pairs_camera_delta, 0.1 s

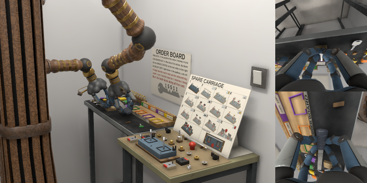R -66 101 2004, 33 86 39, -88 13 45, 36, tips 0 -30 176, 26 8 176, 4 26 176, -24 -6 176. L -192 81 2123, 42 84 33, -82 20 54, 10, tips 0 9 178, 11 -2 179, -1 -20 180, -21 0 180. Base. Camera 598, 0 -97 -23

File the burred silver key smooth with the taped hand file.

R: position x=-4 y=+9 z=+1 rotation rx=+0.3 ry=-0.5 rz=+1.3 grip=-15 thumb thumb_x=+1 thumb_y=+19 thumb_z=-10 index index_x=-19 index_y=-23 index_z=-11 middle middle_x=-19 middle_y=-23 middle_z=-14 ring ring_x=+19 ring_y=+21 ring_z=-11 | L: position x=+1 y=+3 z=+1 rotation rx=+0.0 ry=+0.0 rz=-0.1 grip=-10 thumb thumb_x=+0 thumb_y=-13 thumb_z=-8 index index_x=-22 index_y=+2 index_z=-14 middle middle_x=+1 middle_y=+22 middle_z=-13 ring ring_x=+21 ring_y=-1 ring_z=-12 | base forward=+0 left=+0 turn_left=+0.0
